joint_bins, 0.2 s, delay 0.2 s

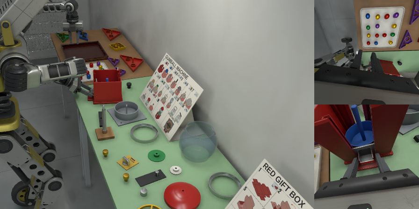R joints 80 -24 -123 83 -140 97 134, 405 115 33, 80 -18 -57, -23 -97 -1, 51. L joints 124 75 -111 110 -78 98 -71, 379 363 239, 0 0 -100, 97 -26 0, 26. Torso joints 400. Base. Camera 88 -1518 1024, 34 77 -54, 92 -38 5

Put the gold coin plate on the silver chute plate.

129 128 129 129 128 129 127 117 129 128 128 128 129 129 128 61 127 128 128 128
